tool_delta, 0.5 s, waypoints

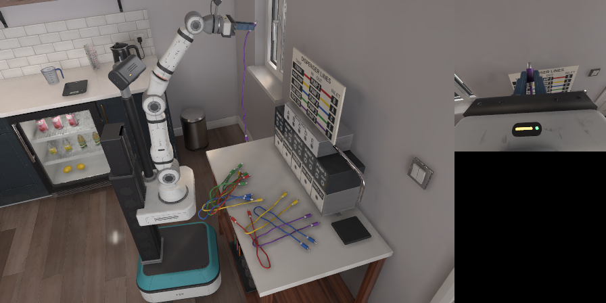R 68 414 1301, 96 18 21, 21 1 -98, 15. Base. Camera 1997, -4 63 78, 100 6 0

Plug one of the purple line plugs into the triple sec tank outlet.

R500500500500500500485
